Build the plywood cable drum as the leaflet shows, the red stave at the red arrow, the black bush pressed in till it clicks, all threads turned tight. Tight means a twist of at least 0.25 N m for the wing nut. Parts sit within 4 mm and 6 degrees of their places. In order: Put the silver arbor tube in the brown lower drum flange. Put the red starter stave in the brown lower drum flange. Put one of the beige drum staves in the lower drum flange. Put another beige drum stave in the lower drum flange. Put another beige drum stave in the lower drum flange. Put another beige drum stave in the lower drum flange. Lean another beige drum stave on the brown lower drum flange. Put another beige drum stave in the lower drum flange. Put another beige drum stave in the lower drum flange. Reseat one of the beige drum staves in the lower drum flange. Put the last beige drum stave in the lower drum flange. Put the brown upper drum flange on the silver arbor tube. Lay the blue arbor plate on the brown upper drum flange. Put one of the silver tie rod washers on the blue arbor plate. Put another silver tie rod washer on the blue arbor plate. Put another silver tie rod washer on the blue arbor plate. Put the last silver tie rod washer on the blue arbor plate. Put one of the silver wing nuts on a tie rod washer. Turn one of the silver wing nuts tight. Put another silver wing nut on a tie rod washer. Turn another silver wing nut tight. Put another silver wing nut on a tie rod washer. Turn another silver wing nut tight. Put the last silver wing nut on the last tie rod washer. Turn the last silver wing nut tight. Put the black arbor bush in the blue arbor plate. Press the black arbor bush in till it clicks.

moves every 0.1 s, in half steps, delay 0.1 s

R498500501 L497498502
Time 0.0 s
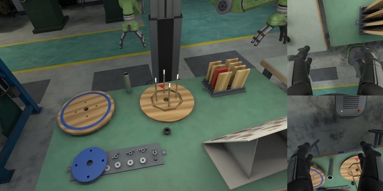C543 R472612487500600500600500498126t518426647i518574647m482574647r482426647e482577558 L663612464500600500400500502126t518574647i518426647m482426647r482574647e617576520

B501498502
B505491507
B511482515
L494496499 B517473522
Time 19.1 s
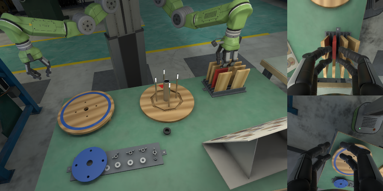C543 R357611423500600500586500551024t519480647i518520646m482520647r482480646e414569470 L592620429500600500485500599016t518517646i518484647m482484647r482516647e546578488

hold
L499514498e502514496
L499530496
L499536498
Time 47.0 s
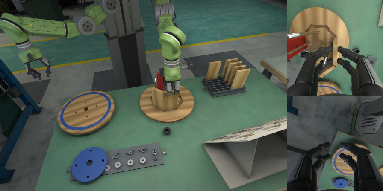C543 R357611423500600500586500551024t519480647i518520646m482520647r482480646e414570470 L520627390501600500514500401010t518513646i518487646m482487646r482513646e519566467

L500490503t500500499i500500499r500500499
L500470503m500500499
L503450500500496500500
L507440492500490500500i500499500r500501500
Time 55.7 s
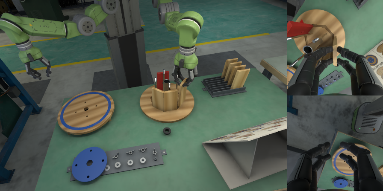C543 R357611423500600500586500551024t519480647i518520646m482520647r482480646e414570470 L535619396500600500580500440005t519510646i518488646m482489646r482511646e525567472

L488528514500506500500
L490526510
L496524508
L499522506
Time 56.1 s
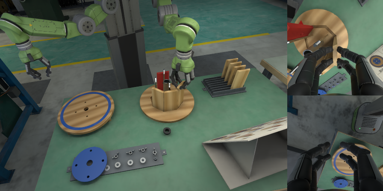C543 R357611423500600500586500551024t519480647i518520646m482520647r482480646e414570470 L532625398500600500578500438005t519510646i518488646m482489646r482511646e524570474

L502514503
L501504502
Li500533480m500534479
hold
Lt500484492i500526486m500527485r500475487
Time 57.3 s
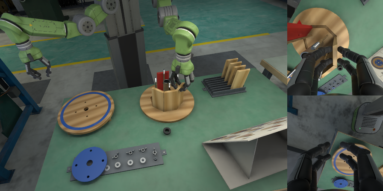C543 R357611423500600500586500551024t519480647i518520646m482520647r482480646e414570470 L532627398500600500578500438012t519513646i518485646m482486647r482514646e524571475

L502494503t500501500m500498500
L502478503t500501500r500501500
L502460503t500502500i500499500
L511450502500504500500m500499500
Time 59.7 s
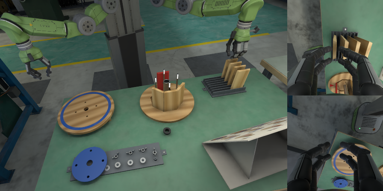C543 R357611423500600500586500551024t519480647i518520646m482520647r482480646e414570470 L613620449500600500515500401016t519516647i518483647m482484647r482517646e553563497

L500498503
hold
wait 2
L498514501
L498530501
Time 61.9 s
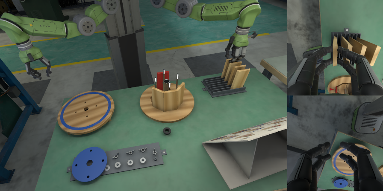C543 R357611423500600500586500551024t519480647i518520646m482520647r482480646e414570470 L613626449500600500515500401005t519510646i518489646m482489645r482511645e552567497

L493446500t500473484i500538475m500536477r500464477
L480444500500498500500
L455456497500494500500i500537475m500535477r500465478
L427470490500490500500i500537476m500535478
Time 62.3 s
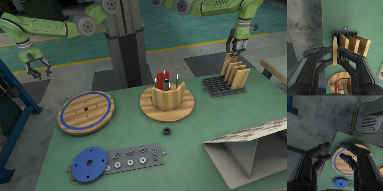C543 R357611423500600500586500551024t519480647i518520646m482520647r482480646e414570470 L608615449500600500517500401005t519510646i518489646m482489645r482511645e549564498

L399482486500486500500
L380488483501482502500
L370496483501480502500
L367500483501480502500
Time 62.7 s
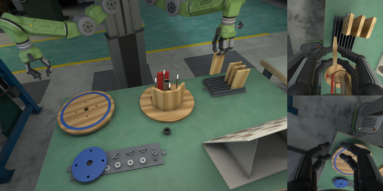C543 R357611423500600500586500551024t519480647i518520646m482520647r482480646e414570470 L585613445501600500529499404005t519510646i518489646m482489645r482511645e536567503

L368502485500482503500t500474485r500466479
L369502486500482503500
L369502489500480503500
L368502492501478504500
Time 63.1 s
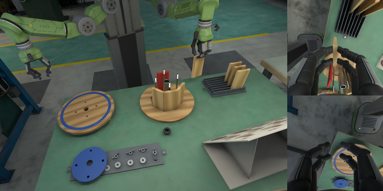C543 R357611423500600500586500551024t519480647i518520646m482520647r482480646e414570470 L557613442501600499542499409005t519510646i518489646m482489645r482511645e525570510

L366504496502478503500e469508526
L366506496501478502500e474510522
L366504496500478503500e480510513
L367504493500478503500
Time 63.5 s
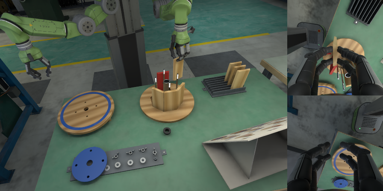C543 R357611423500600500586500551024t519480647i518520646m482520647r482480646e414571470 L529614441501600500556499417005t519510646i518489646m482489645r482511645e519573514

L372502487500476503500
L377504477500472503500e484506472
L392506464500470503500e481502454
L411508452500472503500
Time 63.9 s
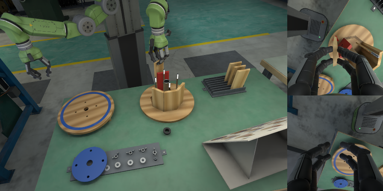C543 R357611423500600500586500551024t519480647i518520646m482520647r482480646e414570470 L504614436501600500570499429005t519510646i518489646m482489645r482511645e515574509

L440508447500476503500m500534479r500467480
L467508450500480503500
R502498503 L497512460500488503500
L515512471497494502500
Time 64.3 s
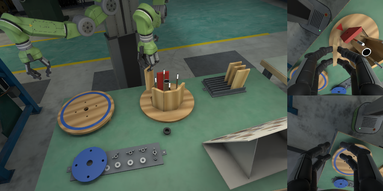C543 R357611422500600500586500551024t519480647i518520646m482520647r482480646e414571470 L496617426500600501580500439005t519510646i518489646m482489645r482511645e512575497

L518508484
L509504496
hold
L501500502
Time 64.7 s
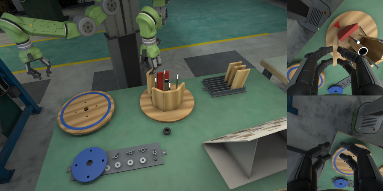C543 R357611423500600500586500551024t519480647i518520646m482520647r482480646e414571470 L498618423500600500580500440005t519510646i518489646m482489645r482511645e513576496

L501498502
hold
hold
hold
hold
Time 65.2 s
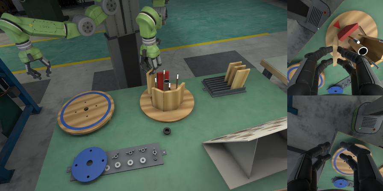C543 R357611423500600500586500551024t519480647i518520646m482520647r482480646e414571470 L498618423500600500580500440005t519510646i518489646m482489645r482511645e513576496

hold
L507510500
L516524495502502499500
L518528494
L514526495
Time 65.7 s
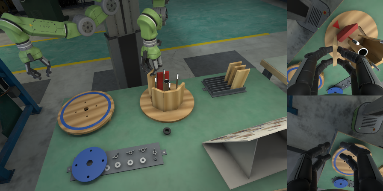C543 R357611423500600500586500551024t519480647i518520646m482520647r482480646e414571470 L500622422500600501580500440005t519510646i518489646m482489645r482511645e513578495

L506526498
L504524502
L500512503
hold
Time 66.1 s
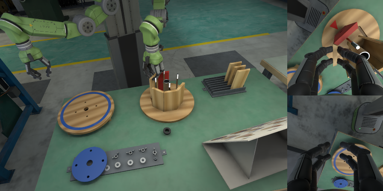C543 R357611423500600500586500551024t519480647i518520646m482520647r482480646e414571470 L501627421500600501580500440005t519510646i518489646m482489645r482511645e513580495

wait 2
Lt500480489i500529483m500527486r500474487
L502502503t500493497i500511496m500510496r500491497
Lt500501500i500499500m500499500r500501500
Lt500501500m500499500
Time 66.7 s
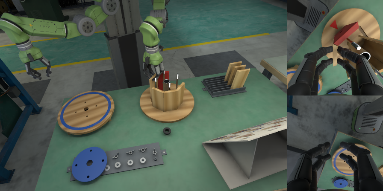C543 R357611423500600500586500551024t519480647i518520646m482520647r482480646e414571470 L501627421500600501580500440006t519511646i518488646m482489646r482512646e513580496

L500502503t500501500i500499500m500499500r500501500
Lt500502500i500499500m500499500r500501500
hold
Lm500499499r500501499
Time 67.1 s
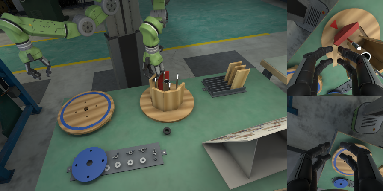C543 R357611423500600500586500551024t519480647i518520646m482520647r482480646e414571470 L501627421500600501580500440011t519514646i518486646m482486646r482514646e513580496

L502496503
L502478503
L502458503i500499500m500499501r500500501
L502444506498502501500t500501500i500498500m500499501r500501501
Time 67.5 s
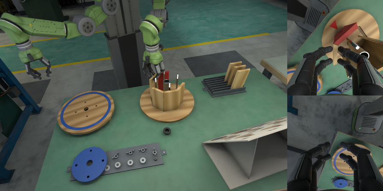C543 R357611423500600500586500551024t519480647i518520646m482520647r482480646e414571470 L501623421500600501580500440012t519514646i518486646m482486645r482515645e513578495

L508440507500506500500t500502500m500498501r500501501
L529446508500510500500r500501501
Re500502500 L555456506500514500500i500499500e515460504
L588474504500518500500r500501500
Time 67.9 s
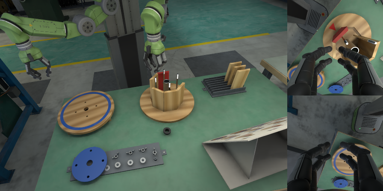C543 R357611423500600500586500551024t519480647i518520646m482520647r482480646e414571470 L507612422500600500575500434016t519516646i518484646m482484646r482516647e515571496

L612488503502522499500
L625504506502524499500
L631506504500524500500
L631510504500524500500
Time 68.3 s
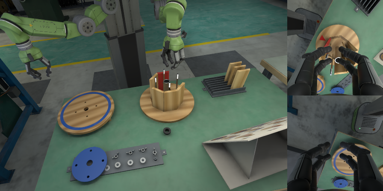C543 R357611423500600500586500551024t519480647i518520646m482520647r482480646e414571470 L532611422499600501564501423016t519516646i518484646m482484646r482516646e522568496

L631512504499524498500
L632512503498524497500
L632512503499524498500
L632512503500524497500
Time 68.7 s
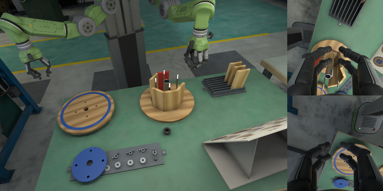C543 R357611423500600500586500551024t519480647i518520646m482520647r482480646e414571470 L559614422499600501549501413016t519516646i518484646m482484646r482516646e531566492

L632514503500524497500
L632512503498524497500
L631512504498524497500
L628512503498524497500
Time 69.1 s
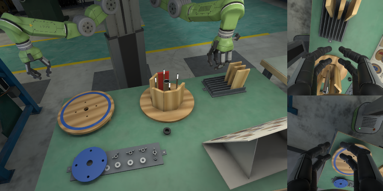C543 R357611423500600500586500551024t519480647i518520646m482520647r482480646e414571470 L587617423499600501533501406016t519516646i518484646m482484646r482516646e544563485

L620510502499522498500
L606508500499520498500
L588506501498516497500
L567504502498512497500
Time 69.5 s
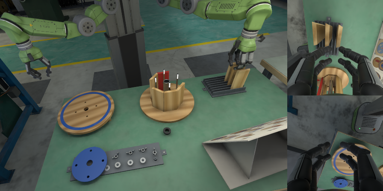C543 R357611423500600500586500551024t519480647i518520646m482520647r482480646e414571470 L610620423499600501519501402016t519516646i518484646m482484646r482516646e558557479

L547502502498508497500
L526500501
L510500500499502498500
L503498500
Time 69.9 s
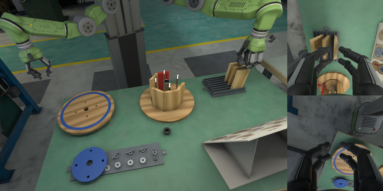C543 R357611423500600500586500551024t519480647i518520646m482520647r482480646e414571470 L617620423500600501515501401016t519516646i518484646m482484646r482516646e563554478

hold
hold
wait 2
L498514501
L498528501
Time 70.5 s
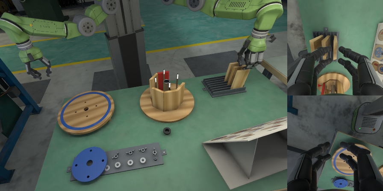C543 R357611423500600500586500551024t519480647i518520646m482520647r482480646e414571470 L617620422500600500515500401016t519516646i518484646m482484646r482516646e563555478

L498534501
L498528501
L498516501
L500504503
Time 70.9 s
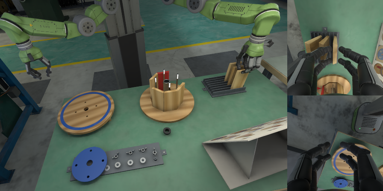C543 R357611423500600500586500551024t519480647i518520646m482520647r482480646e414571470 L617627422500600501515501401016t519516646i518484646m482484646r482516646e563557477

hold
hold
hold
Lt500498500i500502500m500502500r500498500
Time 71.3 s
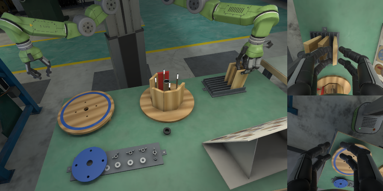C543 R357611423500600500586500551024t519480647i518520646m482520647r482480646e414571470 L617627422500600500515500401015t519516646i518484646m482484646r482516646e563557477

Lt500496500i500504500m500504500r500496500
Li500504500
Lt500496500i500505500m500504500r500496500
Lt500501500i500501500m500500501r500499500
Lt500488494i500519491m500518491r500481491
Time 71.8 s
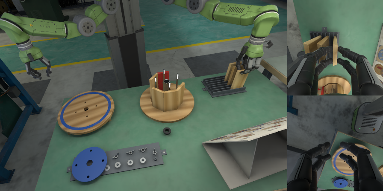C543 R357611423500600500586500551024t519480647i518520646m482520647r482480646e414571470 L617627422500600500515500401010t519513647i518487647m482487647r482513647e563557477

Lt500476486i500535478m500535478r500465478
Lt500469481i500541470m500542469r500459470
L498496501t500469481i500542469m500542469r500458469
L498478501t500469480i500542468m500542468r500458468
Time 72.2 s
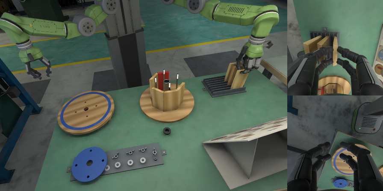C543 R357611423500600500586500551024t519480647i518520646m482520647r482480646e414571470 L617627422500600500515500401005t519510645i518489645m482489645r482510645e563557477

L498460501498498501500i500543467
L494446499r500458469
L485444496500496500500
L464454485500488500500
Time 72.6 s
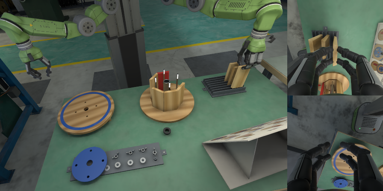C543 R357611423500600500586500551024t519480647i518520646m482520647r482480646e414571470 L615618422500600500516500401004t519510645i518489645m482489645r482510645e562554478

L440468470500482500500
L415482457500474500500
L397490450501468502500
L387496447501466502500
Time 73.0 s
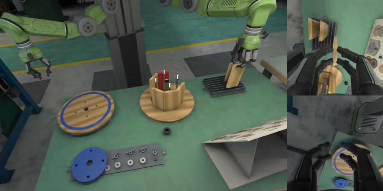C543 R357611423500600500586500551024t519480647i518520646m482520647r482480646e414571470 L599613413500600500534500406004t519510645i518489645m482489645r482510645e553556476

L386496446500464500500
L385500444500464500500
L385500444501464502500
L385500444500464503500
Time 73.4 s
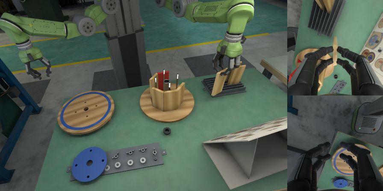C543 R357611423500600500586500551024t519480647i518520646m482520647r482480646e414571470 L575613401501600500557500418004t519510645i518489645m482489645r482510645e542559471

L386500446498464501500
L386500446498464501500
L385500444498464501500
L386500446498464501500
